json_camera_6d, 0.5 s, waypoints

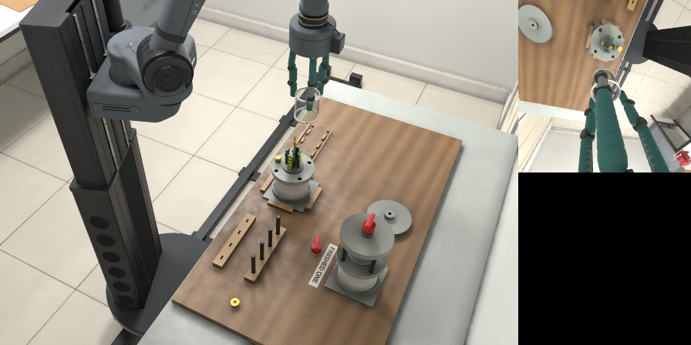R 117 -186 1274, 1 69 72, -84 40 -37, 58. Base. Camera 1070, 0 -70 -72
{"arm": {"position": [0.117, -0.186, 1.274], "rotation": [0.546, 0.603, -0.582, -0.838, 0.401, -0.370], "gripper": 0.058}, "base": [0.000, 0.000, 0.000]}

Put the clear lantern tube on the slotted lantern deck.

{"arm": {"position": [0.087, -0.131, 1.227], "rotation": [0.544, 0.604, -0.583, -0.839, 0.393, -0.375], "gripper": 0.055}, "base": [0.000, 0.000, 0.000]}
